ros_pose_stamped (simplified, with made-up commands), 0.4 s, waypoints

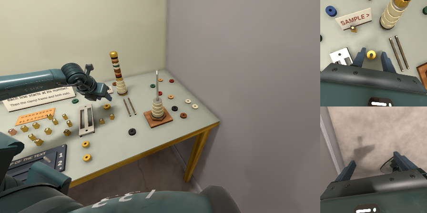R -32 -372 320, -19 -5 -98, -81 58 13, 110. L 471 463 884, 49 11 -86, 22 -98 0, 45. Base. Head 21 42. Camera 107 31 1275, 69 27 -67, 36 -93 0
right_pose: {position: {x: -0.0319, y: -0.3723, z: 0.3196}, orientation: {x: 0.459, y: -0.883, z: -0.024, w: 0.096}}
right_gripper: {position: 0.1100}
left_pose: {position: {x: 0.4705, y: 0.4635, z: 0.8839}, orientation: {x: -0.959, y: -0.106, z: -0.260, w: 0.030}}
left_gripper: {position: 0.0448}
base: {forward: 0.0000, left: 0.0000, turn_left: 0.000}
head: {pan: 0.373, tilt: 0.733}

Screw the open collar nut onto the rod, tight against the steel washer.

right_pose: {position: {x: -0.0318, y: -0.3723, z: 0.3193}, orientation: {x: 0.459, y: -0.883, z: -0.024, w: 0.096}}
left_pose: {position: {x: 0.4698, y: 0.4645, z: 0.8391}, orientation: {x: -0.959, y: -0.106, z: -0.260, w: 0.030}}
base: {forward: -0.0002, left: -0.0001, turn_left: 0.000}
head: {pan: 0.372, tilt: 0.731}
